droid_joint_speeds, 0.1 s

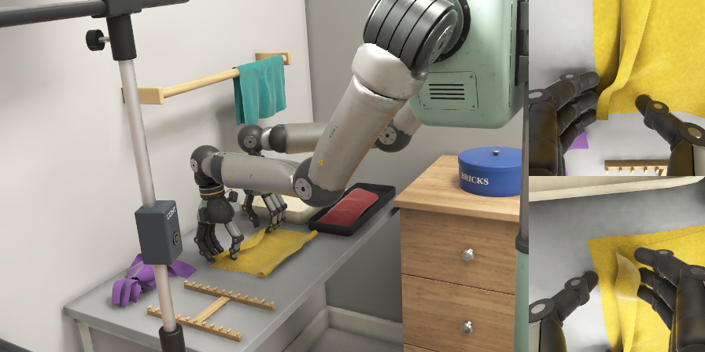R joints 31 -8 -8 60 -17 -96 -152, 609 -90 792, -7 1 -100, -100 0 7, 39, tips 0 -29 145, 23 26 147, 0 28 147, -23 28 147. L joints 30 -8 -10 61 -4 -96 18, 608 98 788, -7 0 -100, -100 -2 7, 39, tips 0 29 145, 23 -27 147, 0 -28 146, -23 -27 147. Torso joints 802. Base. Camera -245 1092 1393, 55 -78 -31, -83 -55 -9

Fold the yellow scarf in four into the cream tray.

[0.06, 0.00, 0.00, -0.08, 0.00, 0.02, 0.00, 0.68, 0.000, 0.000, 0.000, 0.000, 0.000, 0.000, 0.000, 0.000, 0.000, 0.000, 0.000, 0.000, 0.05, -0.01, 0.01, -0.06, 0.00, 0.01, -0.01, 0.68, 0.000, 0.000, 0.000, 0.000, 0.000, 0.000, 0.000, 0.000, 0.000, 0.000, 0.000, 0.000, 0.000, 0.000, 0.000, 0.00]
